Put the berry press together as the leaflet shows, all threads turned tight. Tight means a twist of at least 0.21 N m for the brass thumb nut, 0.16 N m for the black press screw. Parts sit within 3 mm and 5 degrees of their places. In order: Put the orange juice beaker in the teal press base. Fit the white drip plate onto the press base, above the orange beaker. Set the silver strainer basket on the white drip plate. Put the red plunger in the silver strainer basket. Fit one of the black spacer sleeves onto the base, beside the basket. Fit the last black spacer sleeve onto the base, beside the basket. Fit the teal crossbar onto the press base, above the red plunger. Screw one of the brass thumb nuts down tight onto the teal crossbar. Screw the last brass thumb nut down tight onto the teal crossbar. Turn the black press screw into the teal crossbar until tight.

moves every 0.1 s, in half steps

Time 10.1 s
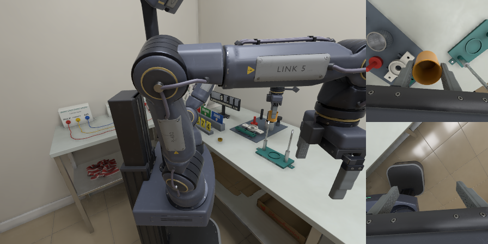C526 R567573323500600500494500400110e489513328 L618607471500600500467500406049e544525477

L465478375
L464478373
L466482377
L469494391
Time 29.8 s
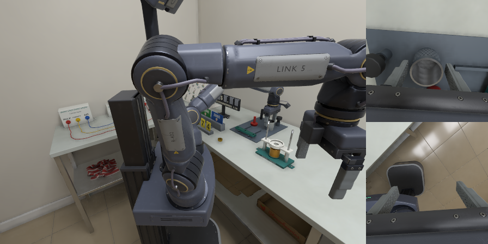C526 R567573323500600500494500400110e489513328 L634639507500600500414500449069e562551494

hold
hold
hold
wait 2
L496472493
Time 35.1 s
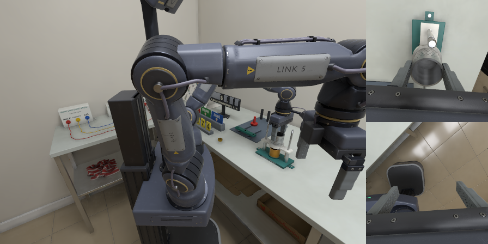C526 R567574323500600500494500400110e489513328 L608620434500600500414500450056e548525469

hold
hold
hold
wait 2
L497480499
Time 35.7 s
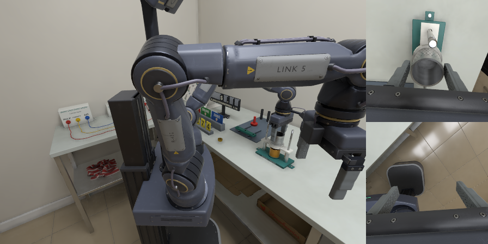C526 R567573323500600500494500400110e489513328 L608620434500600500414500450064e548525469

L498456501
L499424503
L500406507
L508414523
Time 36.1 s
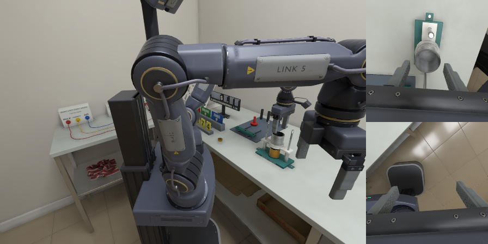C526 R567573323500600500494500400110e489513328 L608606434500600500414500450064e543522471

L519442545500498500469
L533478573
L542508593
L550528607
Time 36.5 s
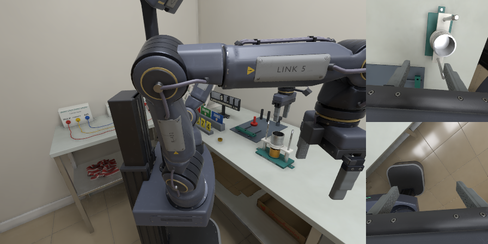C526 R567574323500600500494500400110e489513328 L615600448500600500414500449064e543523474

L551534613
L551536616
L546536612
L526536614
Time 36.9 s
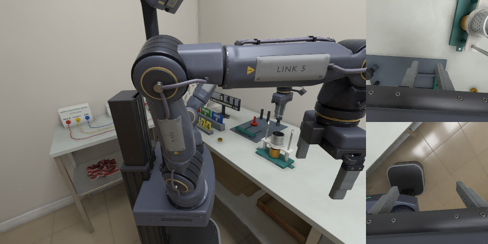C526 R567573323500600500494500400110e489513328 L626607472499600500414499449033e550530481

L506536614
L484534620
L471534618
L464534618
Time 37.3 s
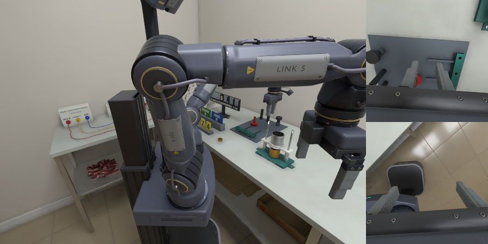C526 R567573323500600500494500400110e489513328 L625614493500600500414500449033e549534490

L462536619
L463536616
L467536607
L477536573
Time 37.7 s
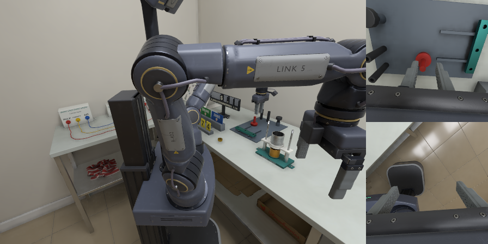C526 R567573323500600500494500400110e489513328 L617623520500600500414500449033e547537499

L488532535
L498518508
L498506501
hold
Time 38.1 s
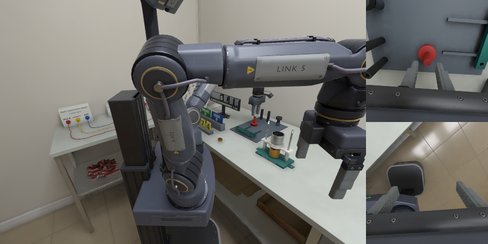C526 R567573323500600500494500400110e489513328 L616628525500600500414500449033e547540501

hold
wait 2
L498496497
hold
hold
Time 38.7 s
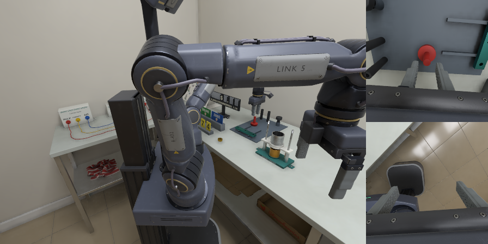C526 R567573323500600500494500400110e489513328 L616628525500600500414500449033e547539501

L499498498
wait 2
L499512498
L499526498
L497534499
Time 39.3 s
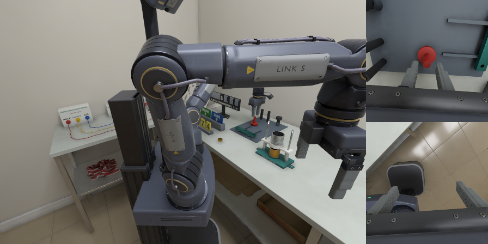C526 R567573323500600500494500400110e489513328 L616630525500600500414500449033e548540501

L497532499
L498518501
hold
hold
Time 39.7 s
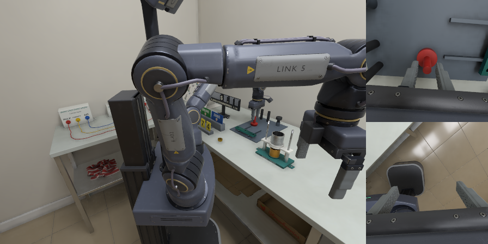C526 R567573323500600500494500400110e489513328 L616635525500600500414500449033e549542502

L497498499500500500478
hold
hold
hold
hold
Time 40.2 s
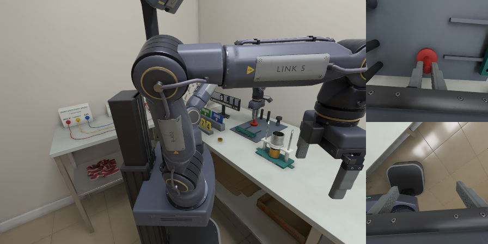C526 R567573323500600500494500400110e489513328 L616635525500600500414500449015e549542502

hold
hold
L499498498499500498495
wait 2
L498472492
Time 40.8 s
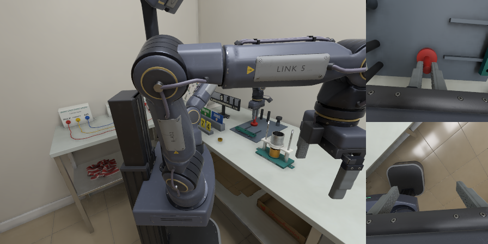C526 R567573323500600500494500400110e489513328 L616635525500600500414500449015e549542502

L497444479
L493428439
L489428400
L489426380
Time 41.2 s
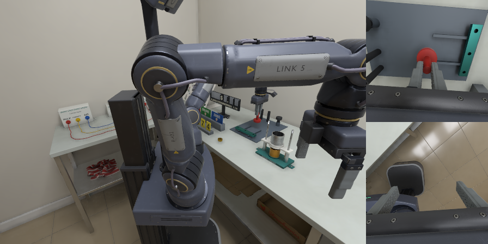C526 R567573323500600500494500400110e489513328 L615622513501600500414500449015e544533496

L488428378
L488426375
L488428375
L489430380
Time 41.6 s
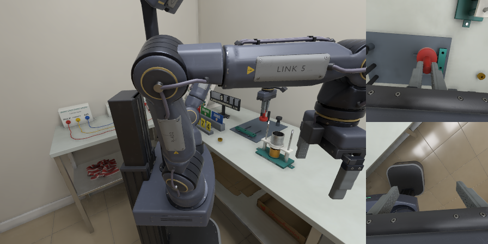C526 R567573323500600500494500400110e489513328 L613605484501600500414500449015e538525488

L489428377
L488428378
L488426378
L489430380
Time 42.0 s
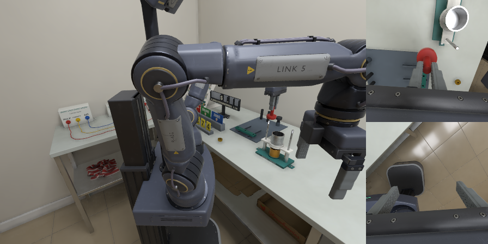C526 R567573323500600500494500400110e489513328 L610590458501600500414500449015e535520480

L490432381
L490444390
L491464404
L492510433
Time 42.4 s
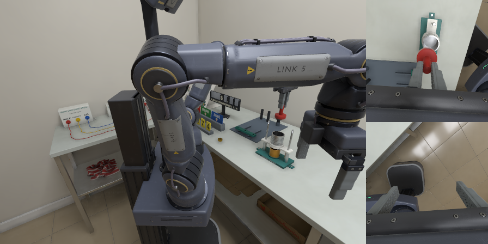C526 R567574323500600500494500400110e489513328 L609581436500600500414500449015e538520472

L495548464e519510493
L497566488
L497556499
L497532502
